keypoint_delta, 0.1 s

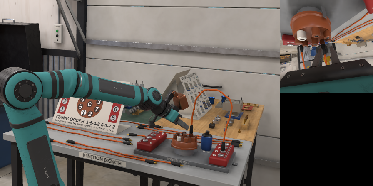R 219 404 1407, 75 58 33, -40 0 92, 24. Base. Camera 539, 1 18 98, 100 -5 0

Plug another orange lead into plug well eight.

R490466523466539512446537515 B500500500
